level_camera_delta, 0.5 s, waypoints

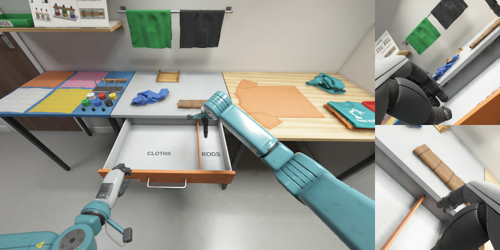R 78 470 466, 0 100 0, 1 0 100, 96, tips 15 -10 124, 21 103 125, 4 104 125. L -208 483 227, 0 82 57, -1 57 -82, 9, tips 15 -35 125, 21 -59 125, 4 -60 125. Base. Head 0 45. Camera 1291, 0 71 71, 100 0 0

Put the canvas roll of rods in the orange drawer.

R500500500500500500500t500500500i500502500m500500500 L500501500500500500501t500501500i500500500m500500500 B543500500 E500500
